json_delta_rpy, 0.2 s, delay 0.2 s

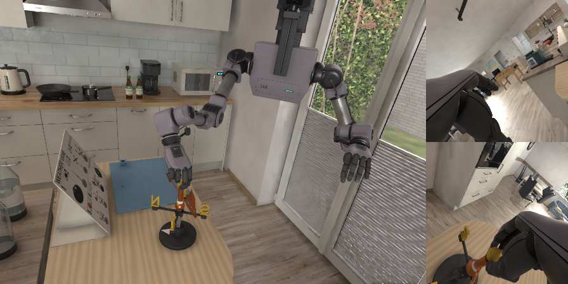R 672 -214 245, 0 0 -100, 60 80 0, 21, tips 15 28 125, 22 65 126, 5 63 126, -11 40 66, -27 38 59. L 499 313 332, 54 -9 -84, -82 16 -54, 96, tips 15 12 123, 26 -105 124, 5 -106 125, -16 -106 122, -40 -102 103. Base. Camera 1372 87 765, -87 -25 -42, -33 94 11

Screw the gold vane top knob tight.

{"right": {"grip": 0.04, "thumb": {"thumb_x": 1.0, "thumb_y": 6.7, "thumb_z": -1.9}, "index": {"index_x": -1.0, "index_y": -3.6, "index_z": -0.3}, "middle": {"middle_x": 0.0, "middle_y": -3.2, "middle_z": -0.3}, "ring": {"ring_x": 0.0, "ring_y": -1.0, "ring_z": -2.0}, "little": {"little_x": 0.1, "little_y": -0.1, "little_z": -2.4}}}
